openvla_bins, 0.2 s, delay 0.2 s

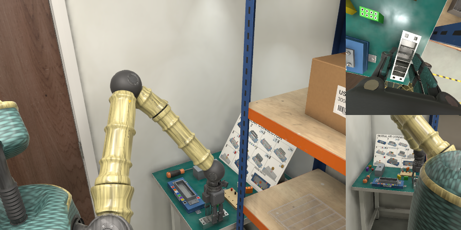R 178 431 1336, 6 90 43, 43 36 -82, 39. Camera 1009, -6 -90 -43

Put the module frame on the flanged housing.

128 125 127 128 128 128 66
